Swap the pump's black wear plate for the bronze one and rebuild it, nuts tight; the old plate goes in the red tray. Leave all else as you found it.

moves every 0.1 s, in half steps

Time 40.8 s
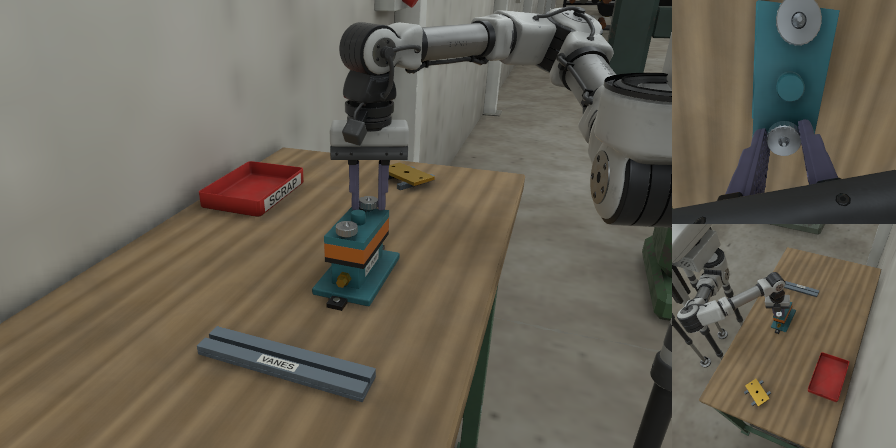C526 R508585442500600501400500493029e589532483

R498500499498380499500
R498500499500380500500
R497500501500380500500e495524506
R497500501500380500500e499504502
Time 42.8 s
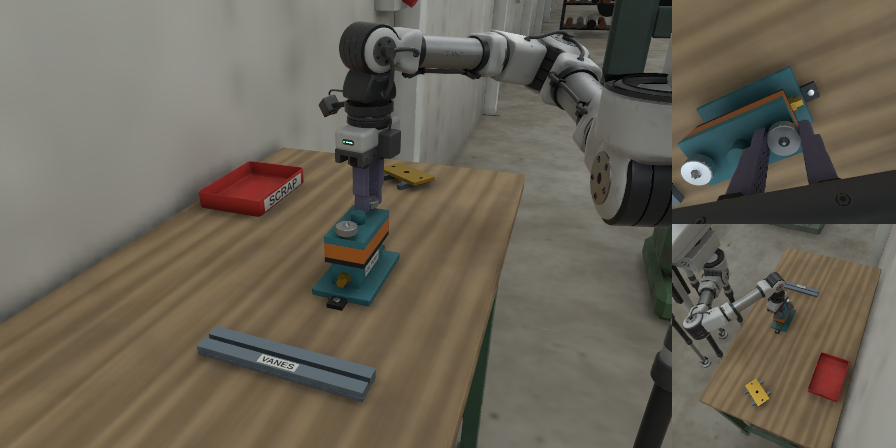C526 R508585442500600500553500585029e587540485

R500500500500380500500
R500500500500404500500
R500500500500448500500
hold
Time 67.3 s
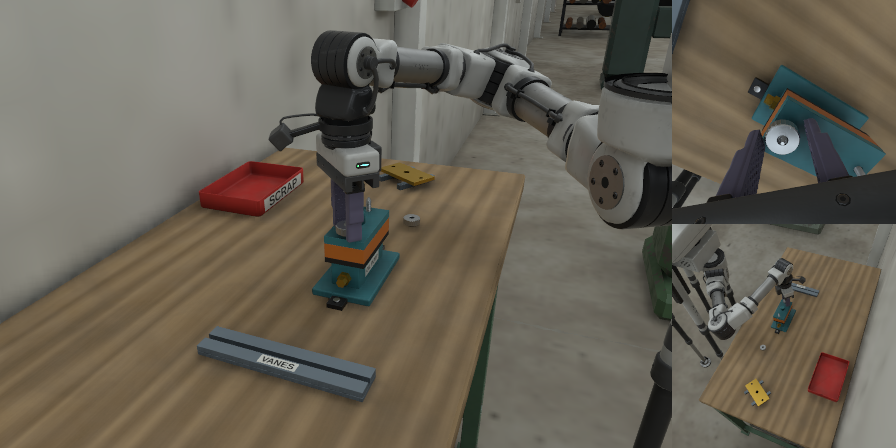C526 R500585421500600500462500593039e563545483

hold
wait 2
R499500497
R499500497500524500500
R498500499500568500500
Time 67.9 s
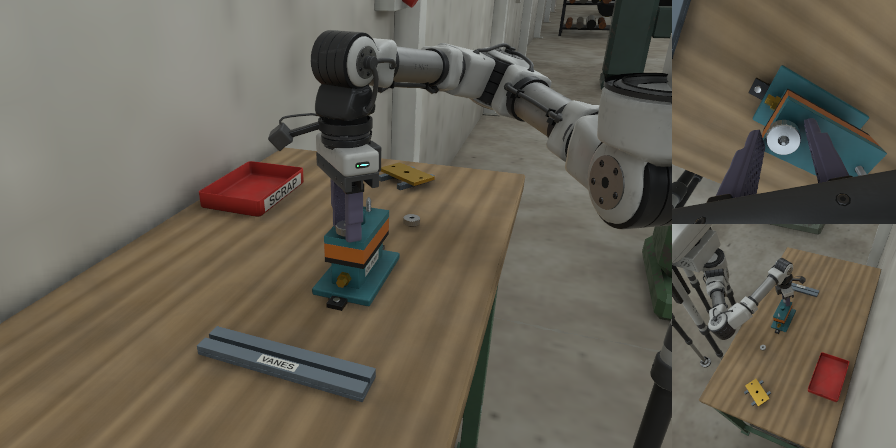C526 R500585420500600500467500594039e563544483

R500500500500604500500
R500500500500618500500
R500500500500618500500
R500500500500618500500e516454494
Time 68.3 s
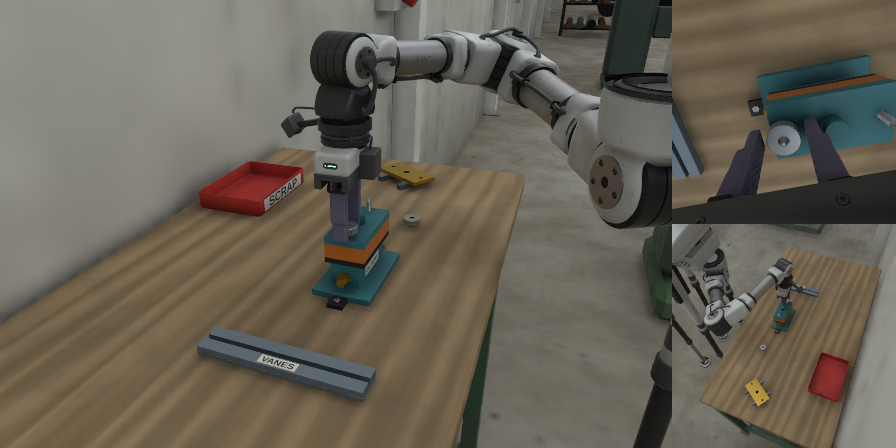C526 R500585421500600500541500591039e565537482

R500500500500618500500
R500498500500618500500
R500500500500618500500
R500500500499618502500e510476493
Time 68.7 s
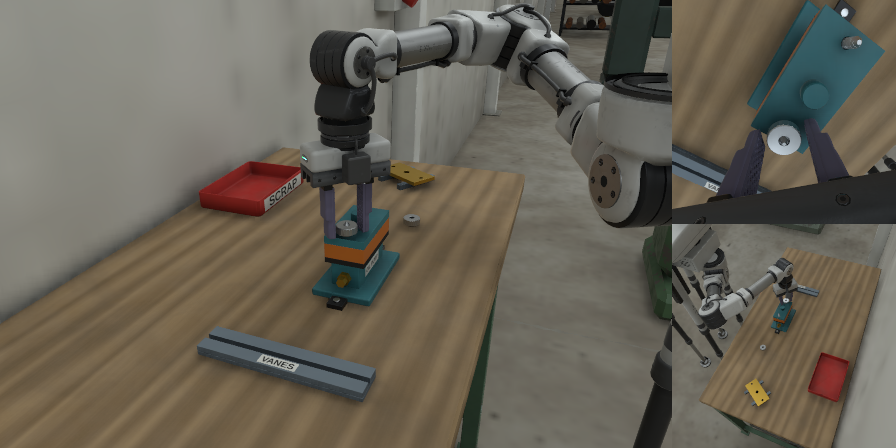C526 R500585421500600500595500531039e568527480

R500500500499618502500e506488496
R500500500500618500500e499506502
R500500500500618500500e498500499
R500500500500618500500e497510503
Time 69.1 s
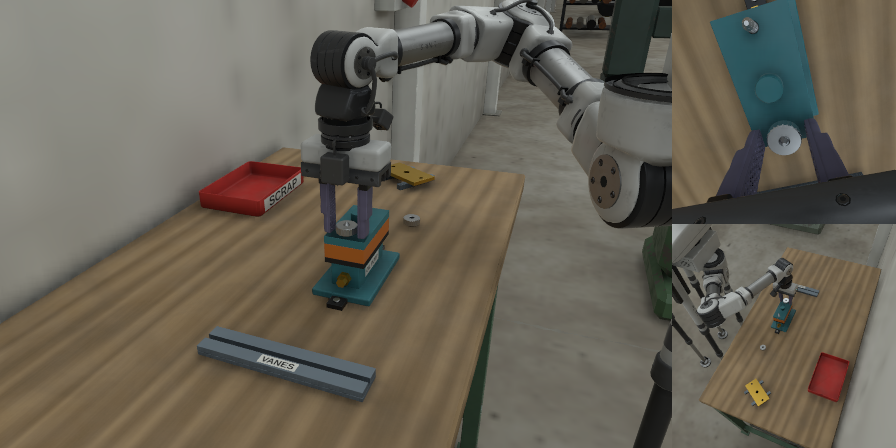C526 R500585420500600500588500452039e568526480

R500500500500618500500e500498500
R500500500500618500500e501496498
R500500500500618500500e501494498
R500500500500618500500e500500500
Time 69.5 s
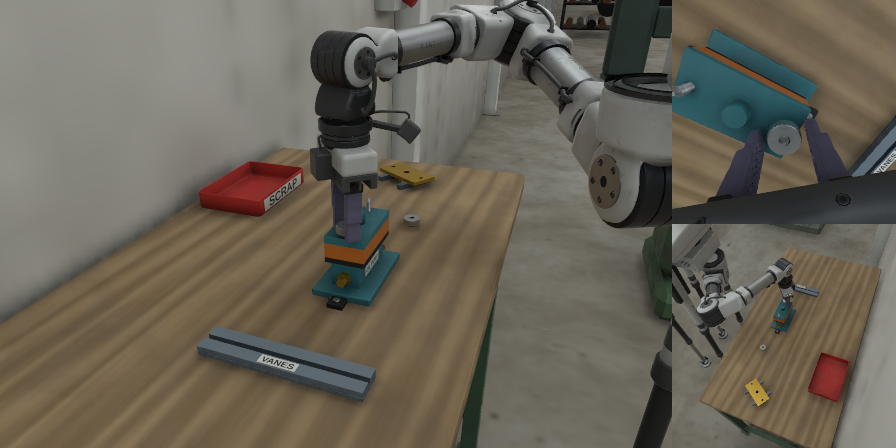C526 R500585421500600500524500403039e569526480

R500500500500618500500e498500499
R500500500500618500500e500502500
R500498500500618500500e499504502
R500500500500618500500e503494499
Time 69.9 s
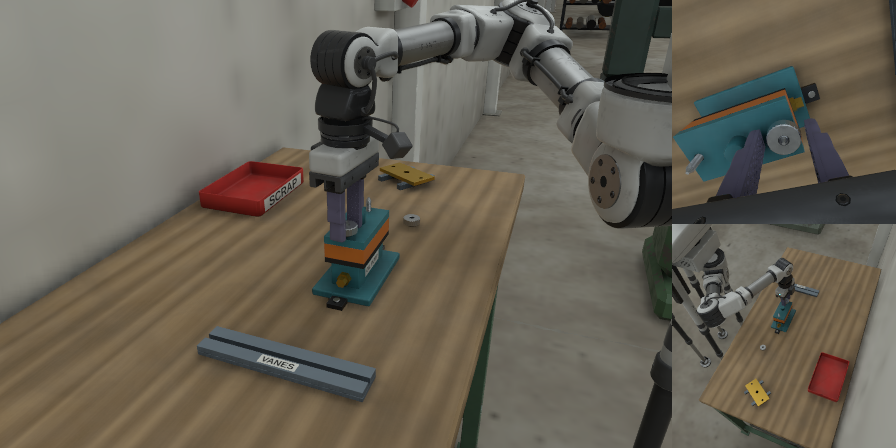C526 R500585421500600500445500417039e569526480

R500500500500618500500e500498500
R500500500500618500500e503494499
R500500500500618500500e499506502
R500500500500620500500e502492496
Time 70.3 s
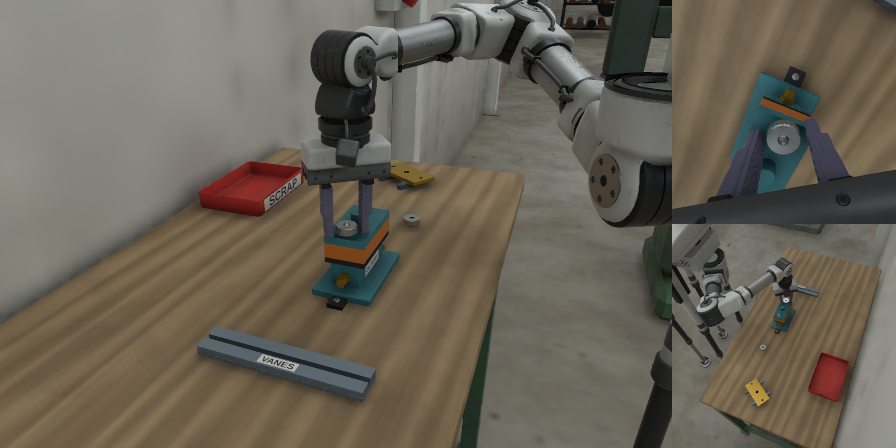C526 R500585421500600500401500484039e569526480

R500500500500594500500
R500500500500550500500
hold
hold
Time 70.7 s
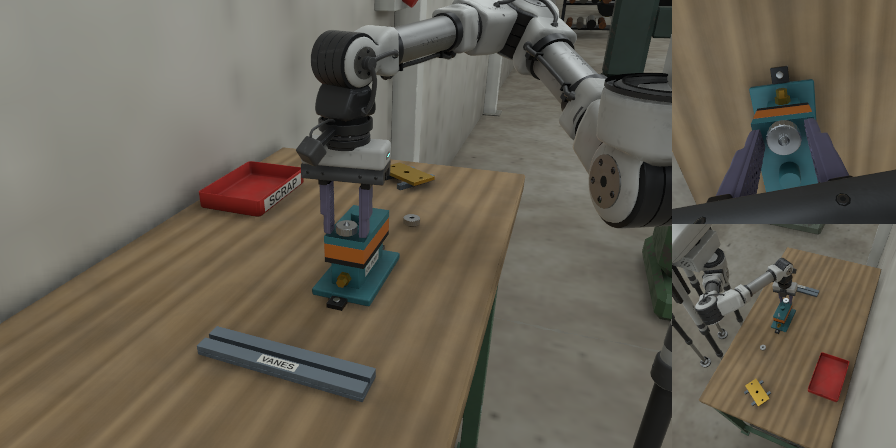C526 R500585421500600500404500527039e569523479

R500500500500500500460
hold
hold
hold
hold
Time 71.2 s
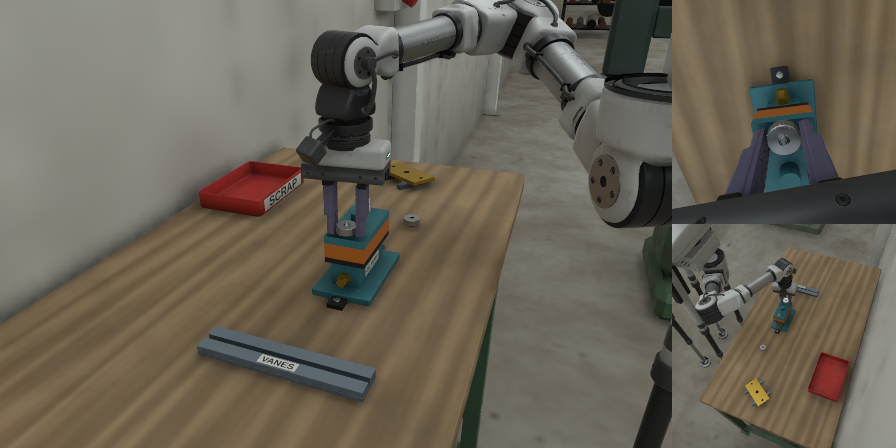C526 R500585421500600500404500527029e569523479

hold
R500500500500474500500
R500500500500430500500
R500500500500394500500
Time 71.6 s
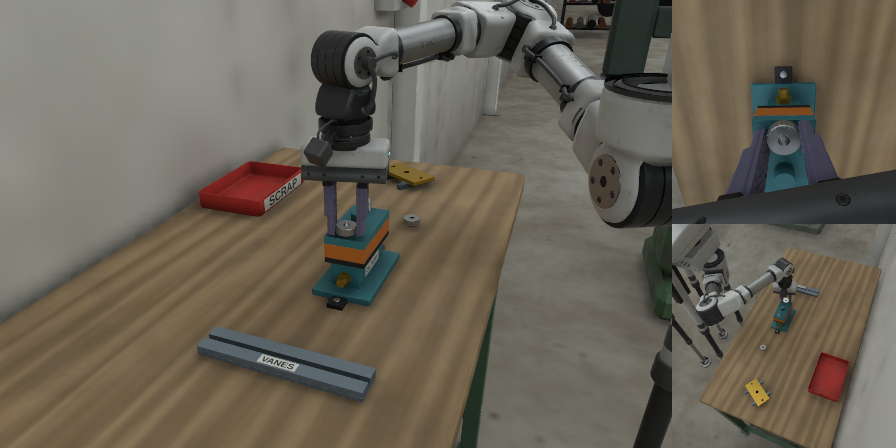C526 R500585420500600500401500515029e569525480

R500500500500382500500e485550513
R500500500500380500500
R500500500500380500500
R500500500500380500500
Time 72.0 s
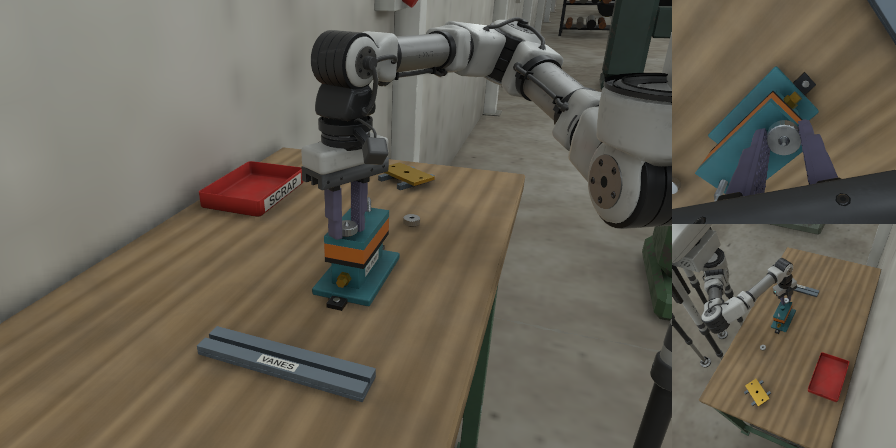C526 R500585420500600500428500431029e566535482

R500500500500380500500e486546507
R500500500500380500500e495516502
R500500500500380500500
R500500500500380500500e500500500
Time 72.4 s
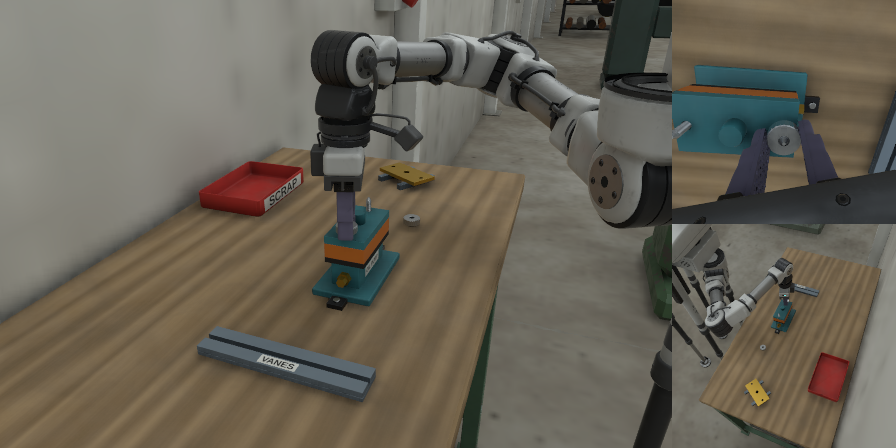C526 R500585420500600500503500400029e565540483

R500500500500380500500e501492498
R500500500500380500500
R500500500500380500500e502498501
R500500500500380500500e502500501
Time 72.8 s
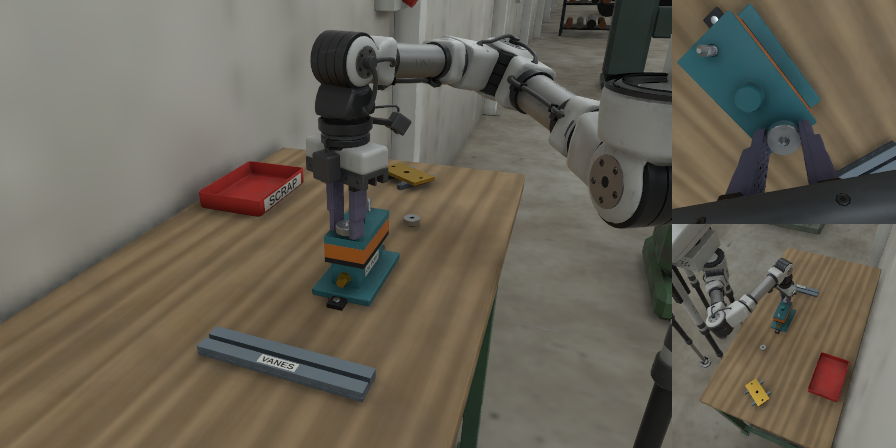C526 R500585420500600500577500436029e564540483

R500500500500380500500e502498501
R500500500500380500500e502498501
R500500500500380500500
R500500500500380500500e502498501
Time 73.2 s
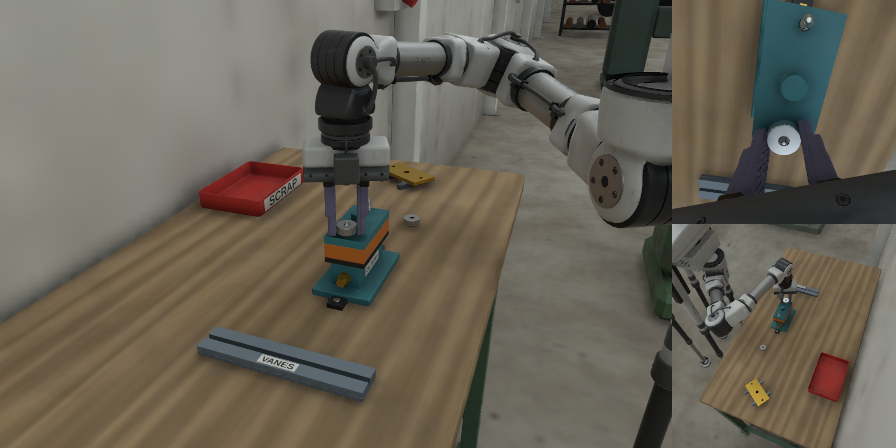C526 R500585420500600500599500514029e564540483

R500500500500380500500e502500501
R500500500500380500500e501494498
R500500500500380500500e501494498
R500500500500380500500
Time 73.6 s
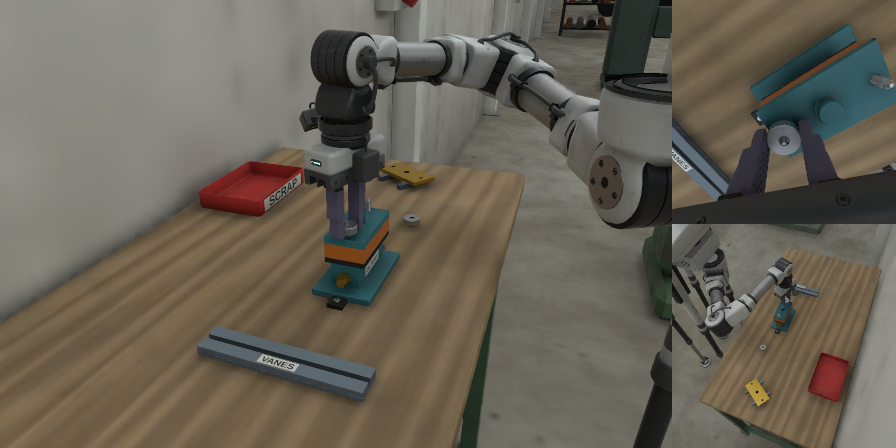C526 R500585420500600500556500583029e565539483

R500500500500380500500e502500501
R500500500500380500500e502500501
R500500500500380500500
R500500500500406500500
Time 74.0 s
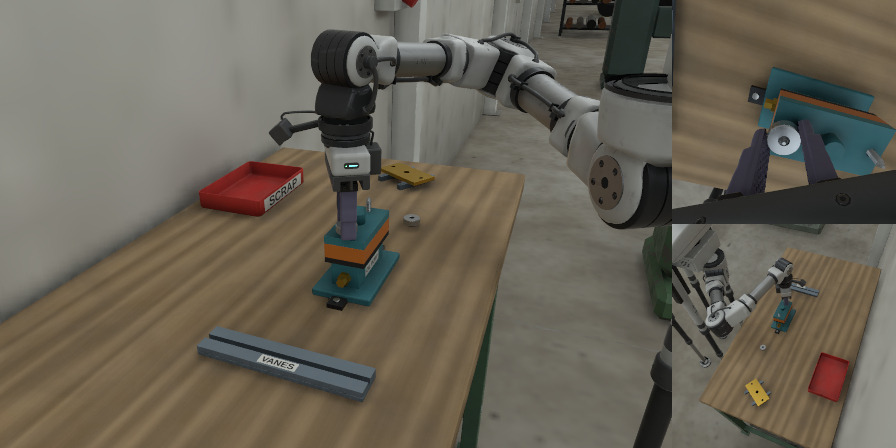C526 R500585420500600500476500597029e564541483

R500500500500450500500
hold
R500500500500498500500
hold
R500500500500500500511
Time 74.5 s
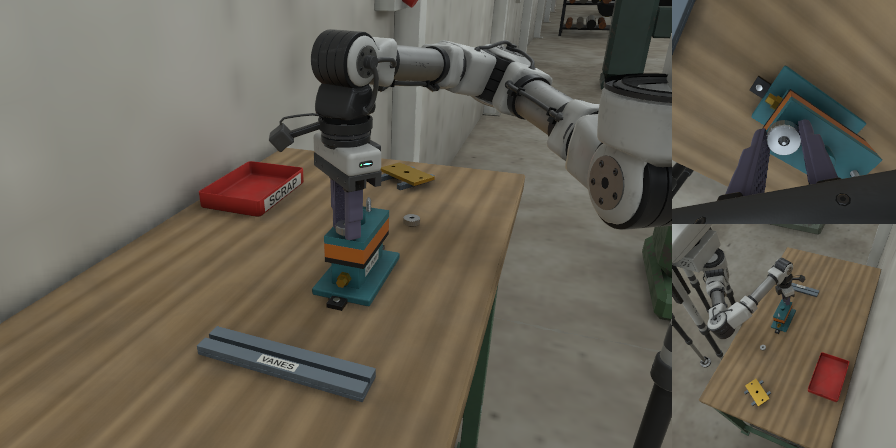C526 R500585420500600500456500590029e563543483

hold
hold
hold
R500500500500506500500
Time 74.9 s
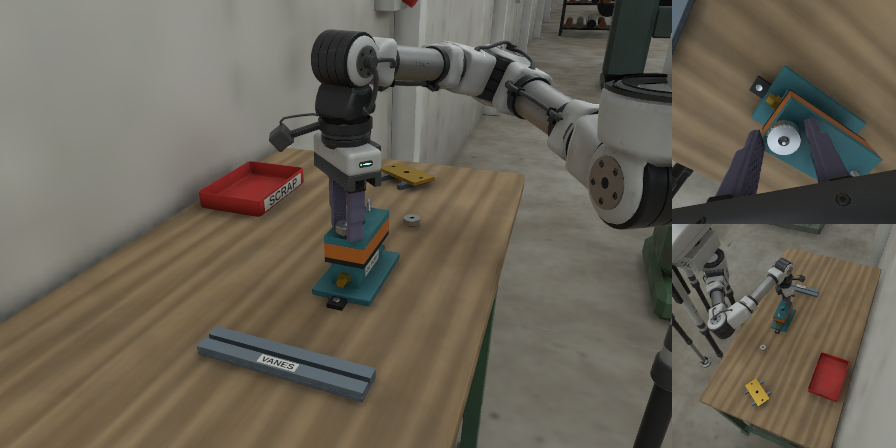C526 R500585420500600500456500590040e563543483

R500500500500542500500
R500500500500584500500
R500500500500608500500
R500498500500612500500
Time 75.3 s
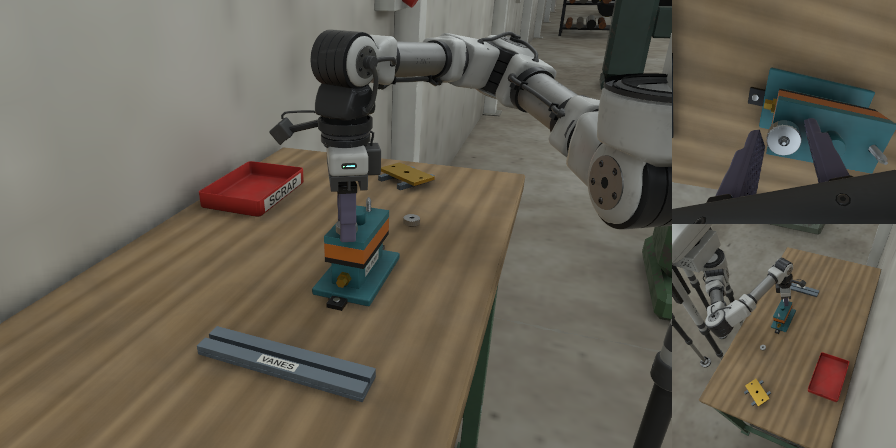C526 R500585420500600500502500600040e565539482

R500500500500610500500
R500500500500610500500e516456494
R500500500499610502500
R500498500499612502500
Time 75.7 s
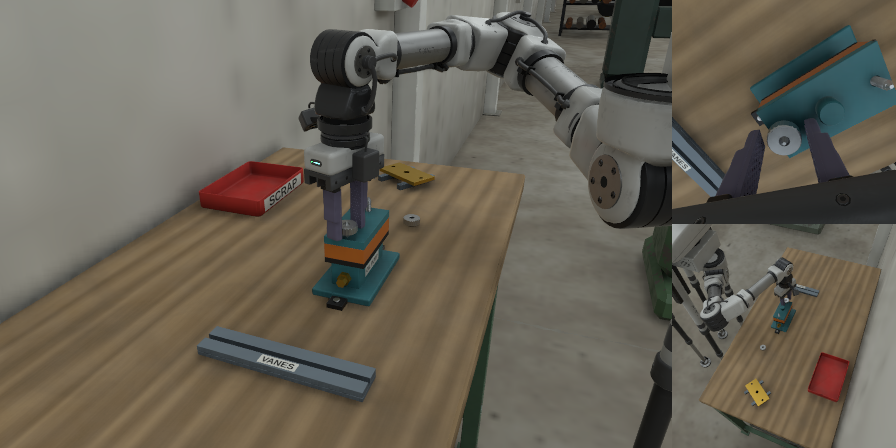C526 R500585420500600500571500571040e567530481

R500500500500612500500
R500500500498612499500e502486495
R500500500498610499500e502500501
R499500502500610500500e499514506
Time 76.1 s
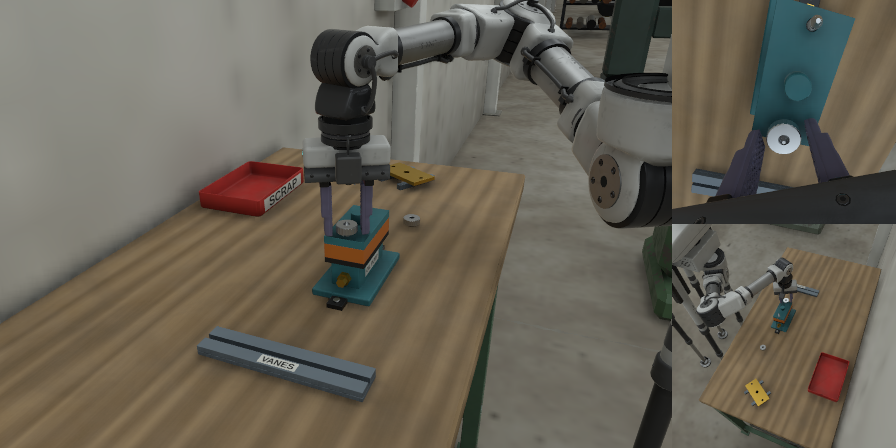C526 R500585420500600500600500500040e569526480

R499500502500612500500
R501500498500612500500e499504502
R500500500500612500500e500500500
R500500500500610500500e496516505
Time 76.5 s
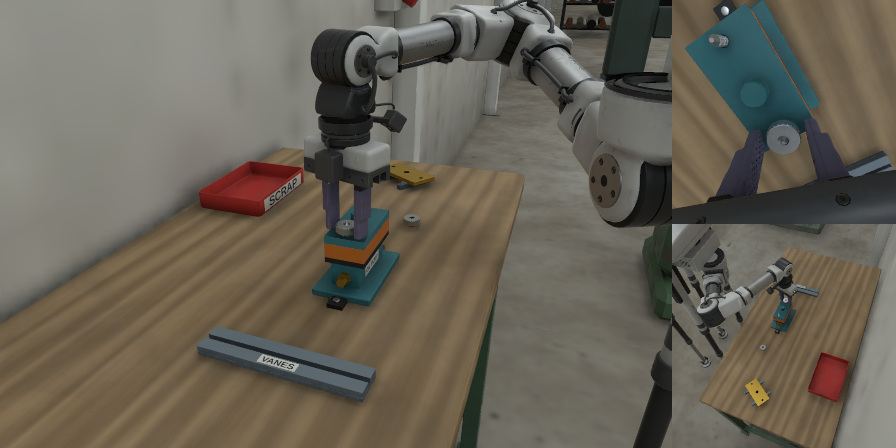C526 R500585420500600500571500430040e569526480

R500500500500612500500
R501500498500612500500e500500500
R500500500500612500500e500500500
R500500500500610500500e500500500
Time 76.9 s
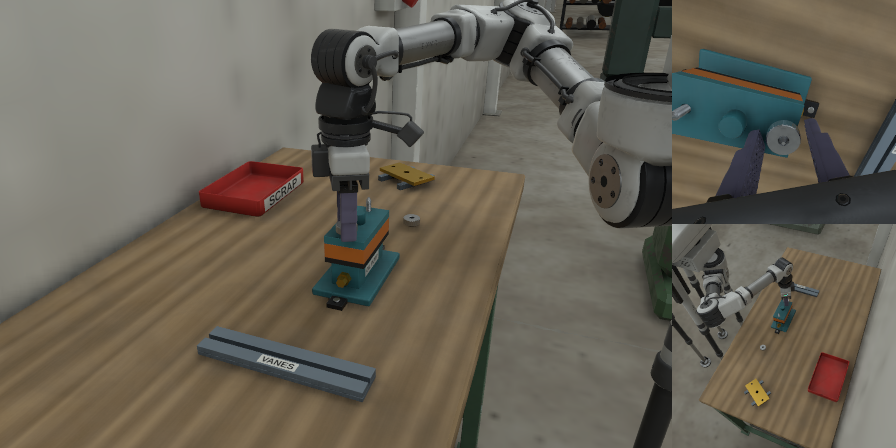C526 R500585420500600500502500400040e569526480

R500500500500610500500e500498500
R500500500500610500500e500500500
R500500500500612500500e497506501
R500500500500612500500e500492496
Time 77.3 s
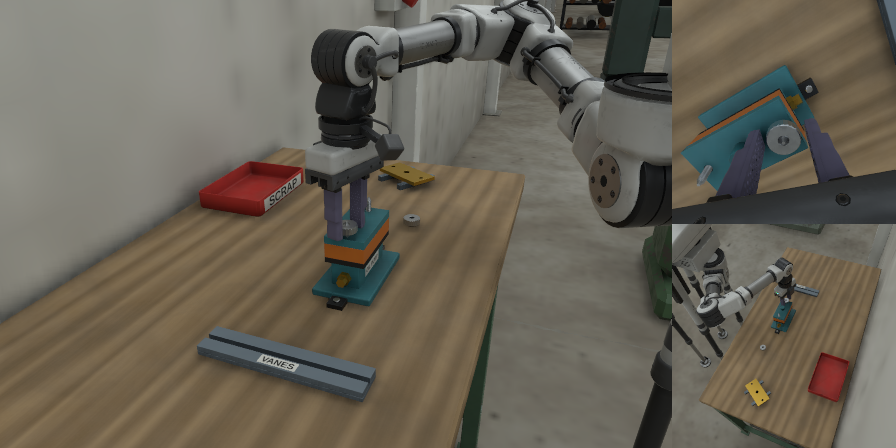C526 R500585421500600500431500427040e569526480

R500500500500612500500e497504501
R500500500500612500500e501494498
R500500500498610499500e503490497
R500500500498604499500e501498498
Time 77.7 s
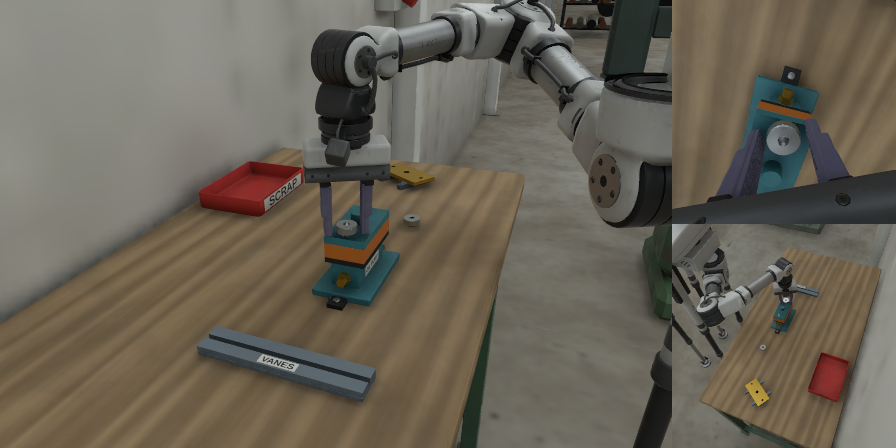C526 R500585420500600500400500497040e569525480

R500500500500568500500
R500500500500528500500
R500500500
R500500500500500500460
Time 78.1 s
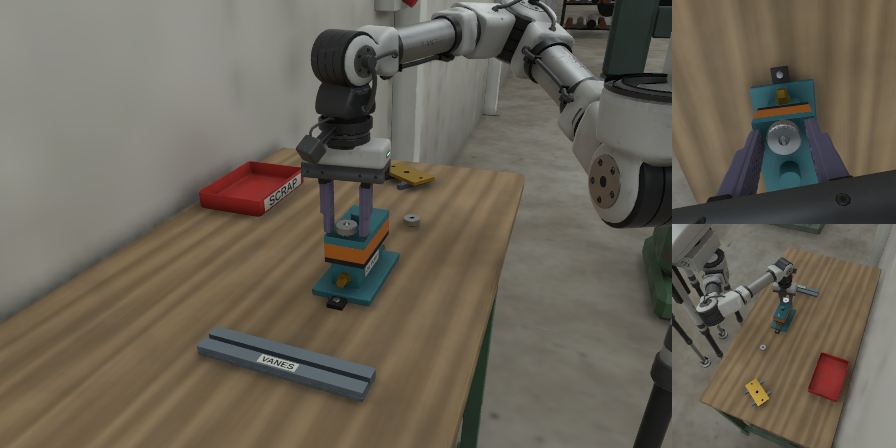C526 R500585420500600500404500527040e569525480

hold
hold
hold
hold
hold
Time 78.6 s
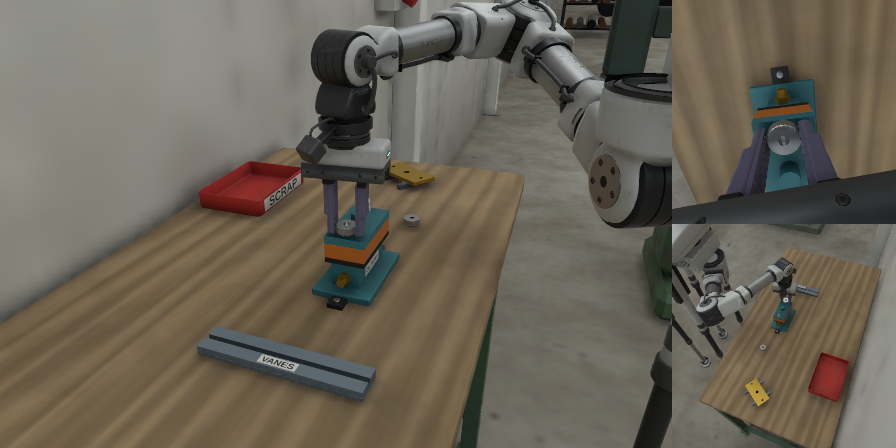C526 R500585420500600500404500527028e569525480

R500500500500492500500
R500500500500454500500e492526508
R500500500500410500500
R500500500500386500500
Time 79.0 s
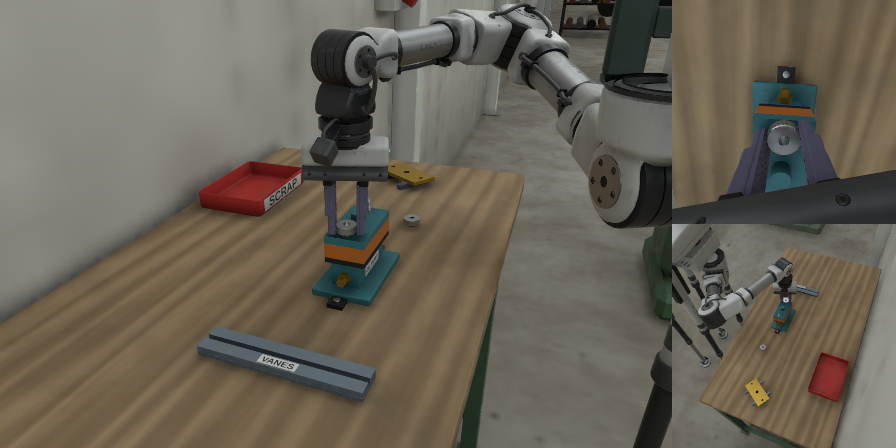C526 R500585420500600500400500497028e568529481

R500500500500380500500
R500500500500380500500
R500500500500380500500e484546506
R500500500500380500500
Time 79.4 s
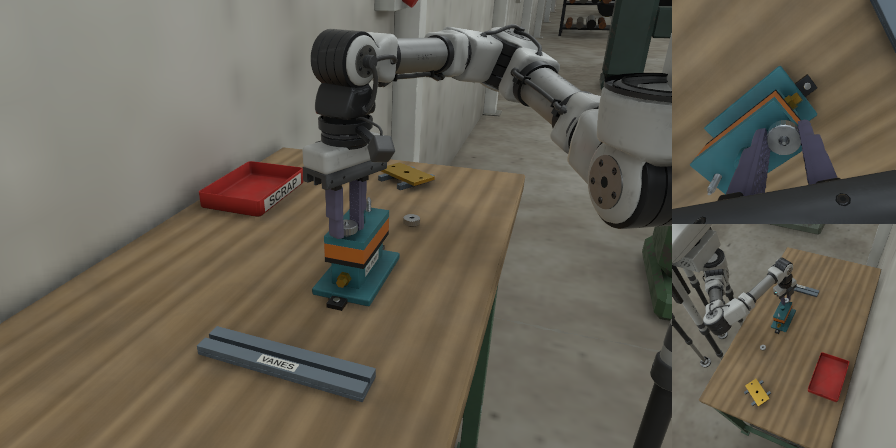C526 R500585420500600500435500424028e565538482

R500500500500380500500e497508501
R500500500500380500500
R500500500500380500500e504488500
R500500500500380500500e502498501
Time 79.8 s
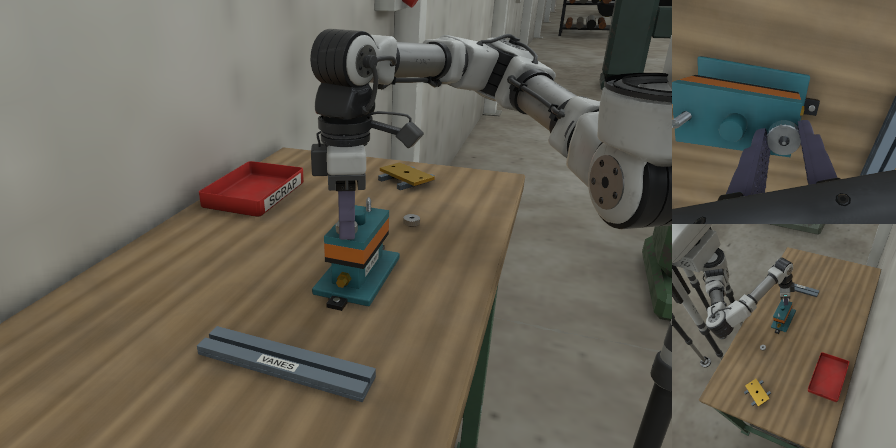C526 R500585420500600500514500401028e564540483

R500500500500380500500e499506502
R500500500500380500500e502500501
R500500500500380500500
R500500500500380500500e504490500
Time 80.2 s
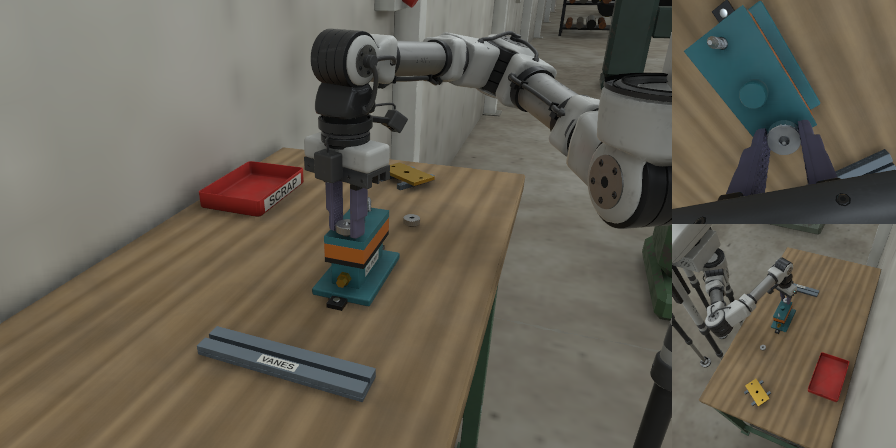C526 R500585420500600500583500444028e564540483

R500500500500380500500e502498501
R500500500500380500500e504490500
R500500500500380500500e502500501
R500500500500380500500
